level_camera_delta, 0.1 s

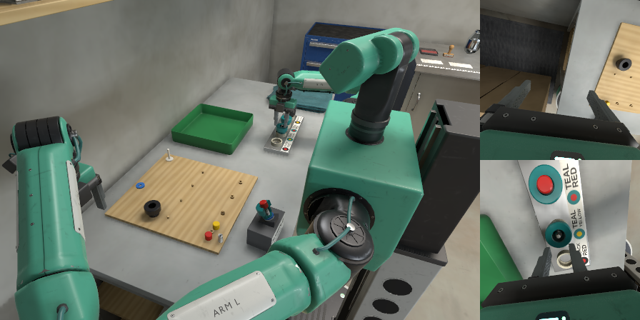R 198 673 1176, 1 100 -1, 91 -1 -40, 34. L -324 488 421, -1 100 0, 35 0 94, 110. Camera 767, 1 60 80, 100 -2 0

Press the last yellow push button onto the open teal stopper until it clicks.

R477500453 L500500500
